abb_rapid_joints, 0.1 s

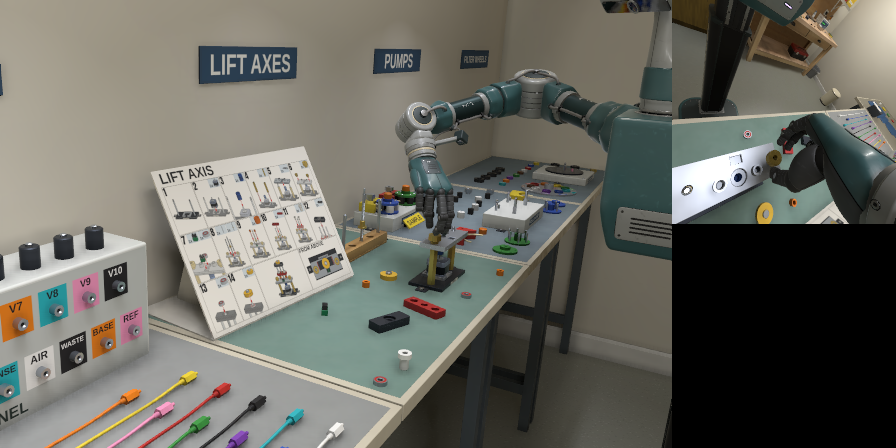R joints 104 36 -110 98 -42 73 93, 436 -35 136, -1 0 -100, -71 70 1, 34, tips 15 22 125, 24 71 125, 6 71 125, -10 40 66, -22 39 59. Torso joints 693. Base. Camera -11 1234 504, 45 -85 -27, -87 -48 5
MoveAbsJ [104.2,36.4,-109.7,97.8,-41.8,72.5,92.9], vmax, fine, tool0;
g_MoveTo 34.3;
Set_thumb [15.2,22.0,124.8];
Set_index [23.9,71.2,125.4];
Set_middle [6.5,71.5,125.2];
Set_ring [-10.2,40.1,65.8];
Set_little [-21.7,39.4,59.1];
Set_torso [693.2];
Set_base [0.0,0.0,0.0];

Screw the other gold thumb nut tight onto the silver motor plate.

MoveAbsJ [103.1,32.2,-107.5,90.2,-41.2,82.8,82.1], vmax, fine, tool0;
g_MoveTo 38.1;
Set_thumb [15.2,20.0,124.8];
Set_index [23.9,73.1,125.4];
Set_middle [6.5,73.3,125.2];
Set_ring [-10.2,39.8,66.0];
Set_little [-21.4,39.4,59.1];
Set_base [0.0,-0.1,0.0];
